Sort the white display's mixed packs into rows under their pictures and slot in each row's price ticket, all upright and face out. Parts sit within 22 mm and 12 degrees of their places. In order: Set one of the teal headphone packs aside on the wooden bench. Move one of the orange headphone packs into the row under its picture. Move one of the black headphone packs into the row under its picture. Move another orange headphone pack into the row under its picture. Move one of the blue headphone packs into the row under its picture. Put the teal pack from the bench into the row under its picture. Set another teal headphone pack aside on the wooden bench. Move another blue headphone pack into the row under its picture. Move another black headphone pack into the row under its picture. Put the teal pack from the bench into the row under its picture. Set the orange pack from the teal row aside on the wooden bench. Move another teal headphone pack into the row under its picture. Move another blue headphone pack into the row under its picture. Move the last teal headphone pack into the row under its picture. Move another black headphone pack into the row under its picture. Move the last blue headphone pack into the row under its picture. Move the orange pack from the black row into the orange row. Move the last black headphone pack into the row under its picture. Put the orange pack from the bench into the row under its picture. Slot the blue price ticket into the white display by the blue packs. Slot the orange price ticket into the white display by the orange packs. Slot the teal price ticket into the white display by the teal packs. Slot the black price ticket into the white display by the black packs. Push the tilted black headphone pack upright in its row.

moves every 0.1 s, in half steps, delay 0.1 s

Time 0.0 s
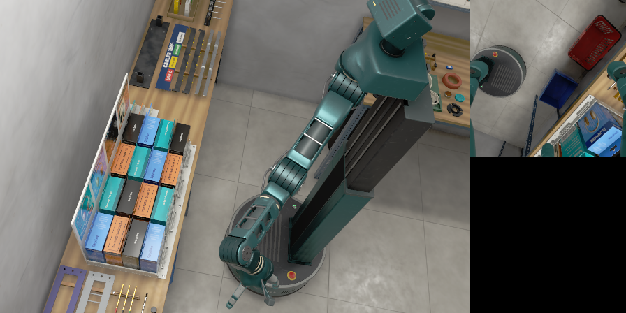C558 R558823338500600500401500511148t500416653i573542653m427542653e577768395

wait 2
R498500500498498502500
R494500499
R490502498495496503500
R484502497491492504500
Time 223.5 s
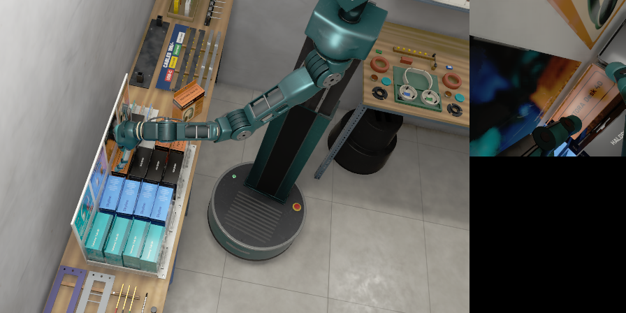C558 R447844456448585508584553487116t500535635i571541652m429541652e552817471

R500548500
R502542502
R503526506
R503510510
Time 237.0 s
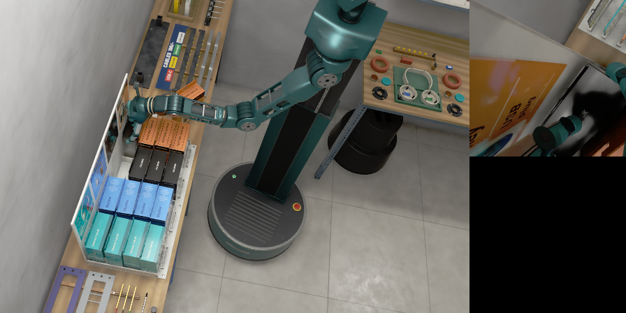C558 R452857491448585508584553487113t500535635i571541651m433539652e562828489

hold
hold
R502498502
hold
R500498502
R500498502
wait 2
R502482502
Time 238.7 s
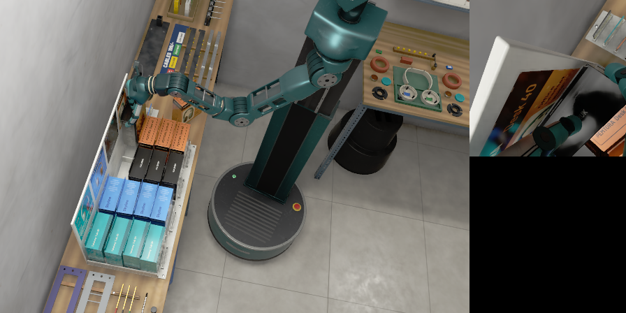C558 R452828493447585505583553485113t500535635i569540652m431540652e554822490

R506408522486500501500i491495502
R503416494496500500500m506497502
R499428462506500499500
R491458424514500497500
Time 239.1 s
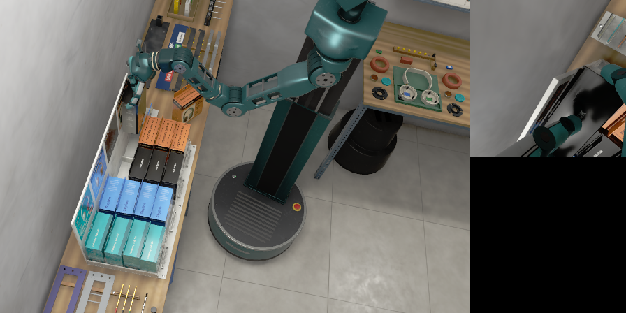C558 R453809497446584496583553480112t500535635i566538653m429541652e547815494

R485486399518500496500
R482502389
R482500391504502500500
R485500397
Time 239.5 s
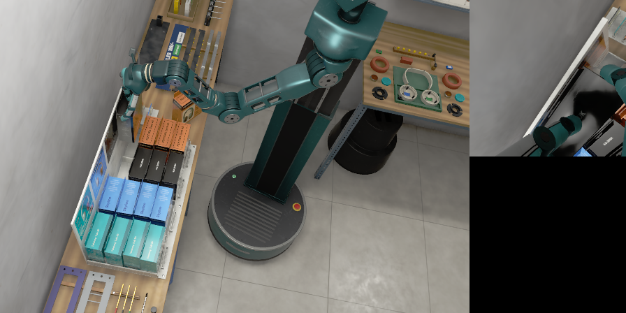C558 R451804481447585504584553485112t500535635i566538653m429541652e543810481

R488502407
R492512432
R494520460
R499516484
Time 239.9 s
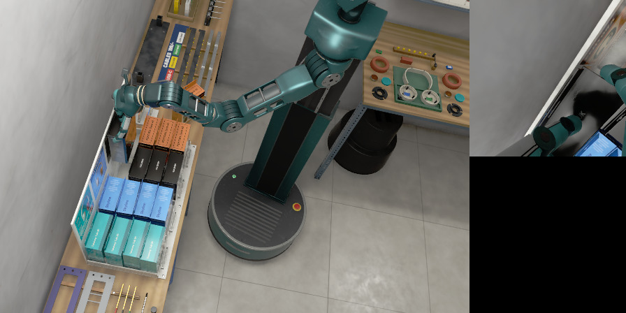C558 R447806459447585505583553484112t500535635i566538653m429541652e543805470

hold
hold
R498512500504502500500
R494528497506504499500
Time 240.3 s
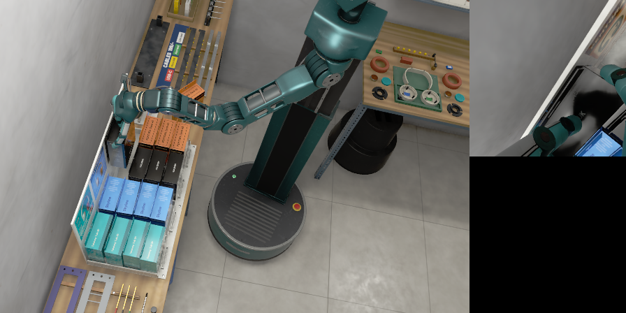C558 R447808457447585505583553484112t500535635i566538653m429541652e544806469

R495546494
R498558496504502500500
R500568500502500500500
R502576500
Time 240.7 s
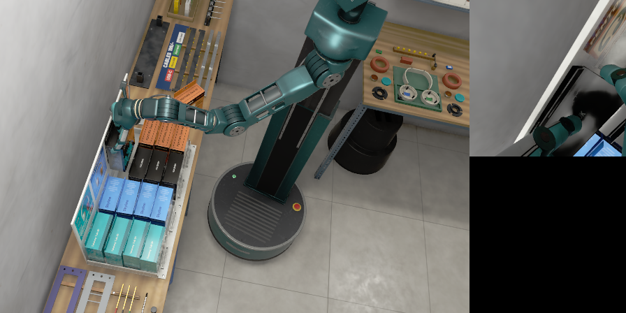C558 R446817457448585509583553484112t500535635i566538653m429541652e546809468

R502586502
R502594500
R502598500
R502594498
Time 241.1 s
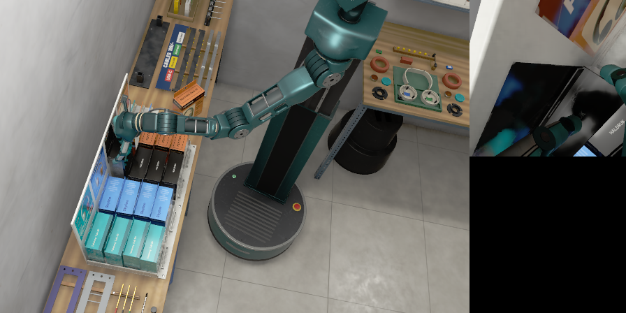C558 R446835457448585509583553485112t500535635i566538653m429541652e550815470

R502580500
R502562500
R500544500
R502530500
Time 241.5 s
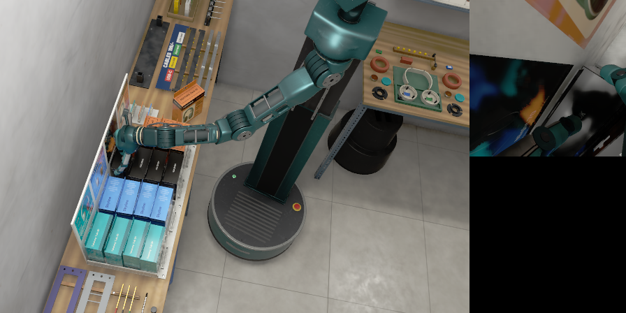C558 R446852457447585509583553485112t500535635i566538653m429541652e553818471

R502516500
hold
hold
Ri500500501m502499502
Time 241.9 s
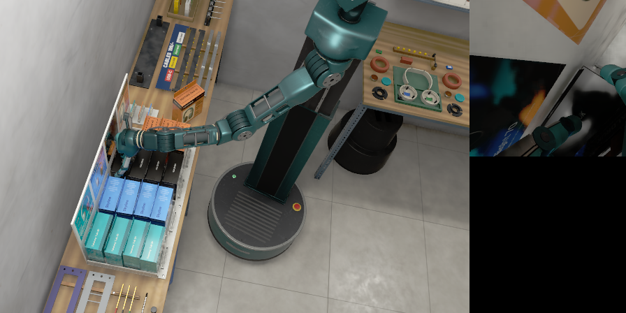C558 R446857457447585509583553485112t500535635i566538653m429541652e553818471

Ri498499502m503498503
Ri497498502
Ri497498502
Ri498499502
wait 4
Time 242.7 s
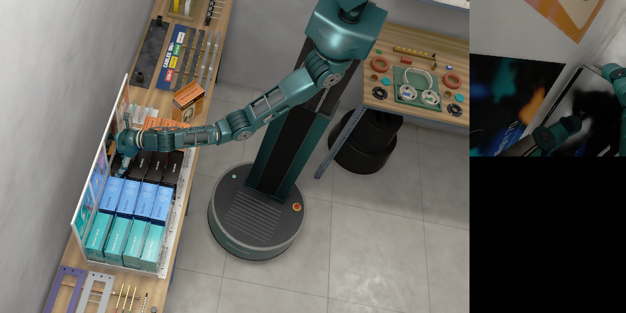C558 R446856457448585509583553485114t500535635i568539654m429541653e553818471

R500484500
R500464502
R500432502
R507416509500502500500
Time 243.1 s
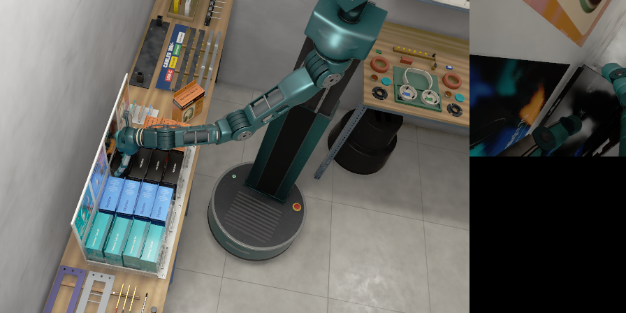C558 R446852457448585509583553485114t500535635i568539654m429541653e553818471

R525428536500508500500
R544458566500514500500
R556484585500516500500
R558494589500518500500
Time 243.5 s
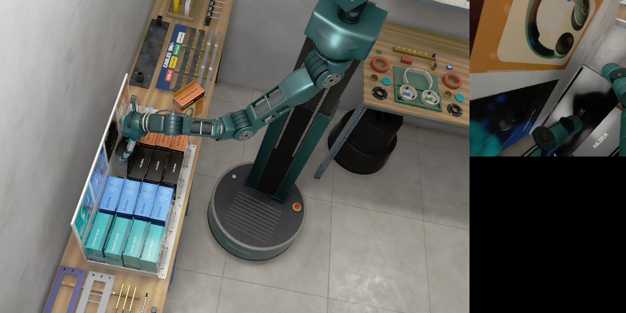C558 R453840466448584513582553479113t500535635i568539654m429541653e556821473

R560500589500518498500i504502498m499501499
R560502589502518498500
R560502589502520498500i505503498
R560502589500520500500
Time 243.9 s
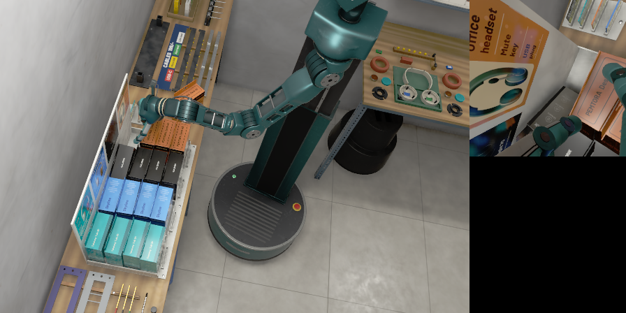C558 R465839485450585519579553469114t500535635i569540653m430541653e564829481

R560500589500518500500
R560500589502518500500
R560500587502518498500
R560502587500518498500
